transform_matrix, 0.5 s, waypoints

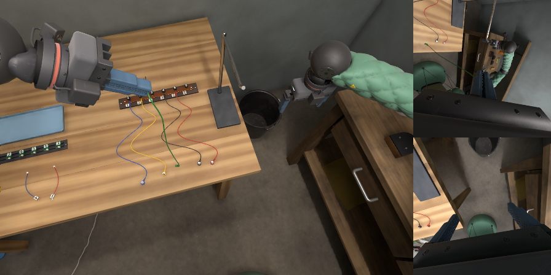R 796 -184 155, 0 0 -100, 0 -100 0, 110. L 718 240 472, 4 -76 -64, 3 -64 77, 3. Camera 454 173 833, 39 -7 -92, -17 -98 0
right matrix: 1.000 0.001 -0.002 0.796 0.001 -1.000 -0.002 -0.184 -0.002 0.002 -1.000 0.155; gripper: 0.110
left matrix: 0.999 0.029 0.040 0.718 0.049 -0.643 -0.764 0.240 0.004 0.765 -0.643 0.472; gripper: 0.003

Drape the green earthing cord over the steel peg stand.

right matrix: 1.000 0.001 -0.001 0.794 0.001 -1.000 -0.001 -0.185 -0.001 0.001 -1.000 0.157
left matrix: 0.999 0.029 0.041 0.718 0.050 -0.643 -0.764 0.240 0.004 0.765 -0.644 0.471; gripper: 0.000
